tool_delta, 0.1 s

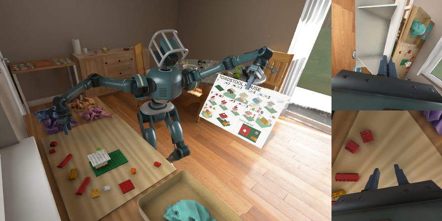R -610 731 965, 0 100 0, -6 0 100, 41. L 489 399 981, -37 87 -33, -64 -50 -58, 3. Base. Camera 828, 2 50 87, 100 -3 0

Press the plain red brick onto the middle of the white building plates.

R501501500500500500500 L498501498499500500497 B500500500
